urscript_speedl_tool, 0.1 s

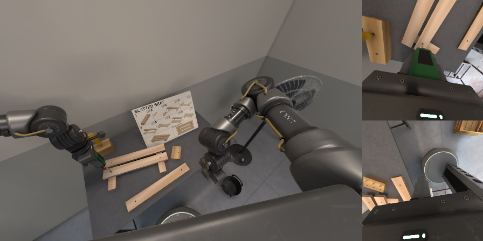R 133 628 196, 0 100 0, 56 0 -83, 0. L -407 570 247, 0 100 0, 58 1 -81, 42. Base. Camera 767, 0 74 67, 100 0 0

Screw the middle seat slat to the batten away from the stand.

speedl(in_tool([0.000, 0.000, 0.000, 0.00, 0.00, 0.00]), a=5) # right
rq_move(255) # right
speedl(in_tool([0.000, 0.000, 0.000, 0.00, 0.00, 0.00]), a=5) # left
rq_move(181) # left
set_base([0.000, 0.000, 0.00])
